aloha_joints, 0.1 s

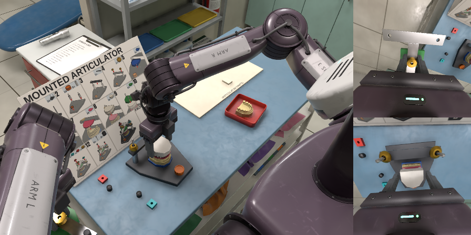R joints 116 0 -113 82 -71 28 156, 485 44 89, 0 0 -100, 26 -96 1, 73. L joints 0 131 9 119 -74 39 154, 378 372 195, 0 0 -100, 44 -90 0, 26. Torso joints 693. Base. Camera 6 354 791, 55 -43 -72, -60 -80 1
[0.003, 2.285, 0.153, 2.082, -1.289, 0.677, 2.695, 0.23, 2.019, 0.009, -1.967, 1.437, -1.245, 0.489, 2.722, 0.66, 0.693, 0.000, 0.000, 0.000]

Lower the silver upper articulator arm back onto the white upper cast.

[0.005, 2.286, 0.154, 2.082, -1.290, 0.679, 2.694, 0.00, 2.034, 0.009, -1.958, 1.431, -1.260, 0.505, 2.714, 0.66, 0.694, 0.000, 0.000, 0.000]
